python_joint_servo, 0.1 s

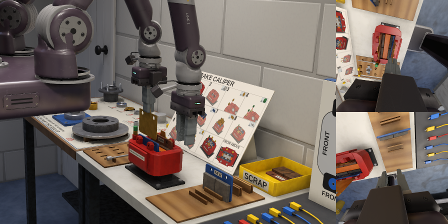R joints 2 27 36 102 1 15 -1, 393 -200 174, 0 0 -100, -4 -100 0, 28. L joints -32 32 22 101 0 26 -58, 386 -13 216, 0 0 -100, -100 0 0, 1. Torso joints 850. Base. Camera -314 -1185 557, 53 81 -25, 84 -54 4
right.servo_j([0.034, 0.466, 0.626, 1.788, 0.016, 0.261, -0.012])
right.gripper.move(0.028)
left.servo_j([-0.555, 0.555, 0.378, 1.759, -0.006, 0.446, -1.008])
left.gripper.move(0.001)
torso.move(0.850)
base.move(0.000, 0.000, 0.000)

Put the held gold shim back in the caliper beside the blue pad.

right.servo_j([0.042, 0.469, 0.624, 1.785, -0.002, 0.266, -0.034])
left.servo_j([-0.554, 0.554, 0.378, 1.759, -0.005, 0.446, -1.009])
left.gripper.move(0.000)
